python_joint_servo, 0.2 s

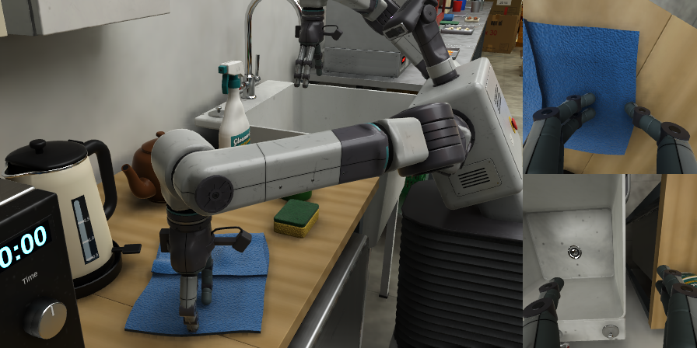R joints 156 15 -82 94 129 -103 -3, 544 43 191, 0 0 -100, 0 100 0, 126, tips 0 -75 146, 12 74 147, -12 74 147. L joints 40 114 -35 48 -57 91 61, 435 843 20, 1 -2 -100, -38 93 -2, 40, tips 0 29 145, 12 -28 147, -12 -28 146. Torso joints 25. Camera 96 1353 501, 38 -83 -40, -91 -41 0
right.servo_j([2.727, 0.254, -1.429, 1.640, 2.246, -1.794, -0.058])
right.gripper.move(0.126)
right.move_thumb(0.000, -0.075, 0.146)
right.move_index(0.012, 0.074, 0.147)
right.move_middle(-0.012, 0.074, 0.147)
left.servo_j([0.696, 1.984, -0.606, 0.836, -0.998, 1.581, 1.058])
left.gripper.move(0.040)
left.move_thumb(0.000, 0.029, 0.145)
left.move_index(0.012, -0.028, 0.147)
left.move_middle(-0.012, -0.028, 0.146)
torso.move(0.025)

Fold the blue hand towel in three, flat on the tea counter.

right.servo_j([2.726, 0.252, -1.430, 1.638, 2.245, -1.794, -0.058])
left.servo_j([0.700, 1.980, -0.612, 0.839, -0.998, 1.574, 1.059])
left.move_thumb(0.000, 0.028, 0.145)
left.move_index(0.012, -0.028, 0.146)
